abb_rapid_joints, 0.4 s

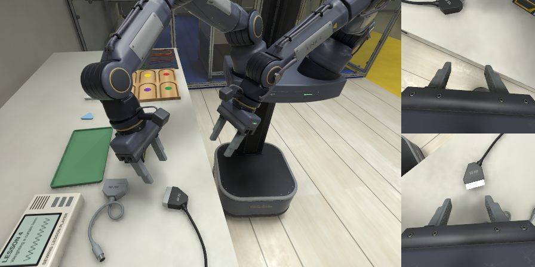R joints 39 50 10 55 -8 69 -100, 547 -485 892, 10 29 -95, 93 -36 -1, 63. L joints -42 75 12 66 -33 32 6, 457 -314 879, 20 -41 -89, -89 -46 1, 63. Torso joints 532. Camera 890 -399 1284, -76 5 -64, 4 100 2
T_ROB_R: MoveAbsJ [39.0,50.1,10.2,54.7,-8.2,69.1,-100.3], vmax, fine, tool0;
T_ROB_R: g_MoveTo 62.8;
T_ROB_L: MoveAbsJ [-41.9,75.2,12.4,65.5,-33.0,31.6,6.4], vmax, fine, tool0;
T_ROB_L: g_MoveTo 62.7;
Set_torso [532.4];

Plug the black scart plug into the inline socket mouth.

T_ROB_R: MoveAbsJ [38.1,61.2,12.3,39.2,-9.3,76.5,-110.3], vmax, fine, tool0;
T_ROB_L: MoveAbsJ [-40.0,82.6,17.9,58.7,-34.5,28.8,-4.3], vmax, fine, tool0;
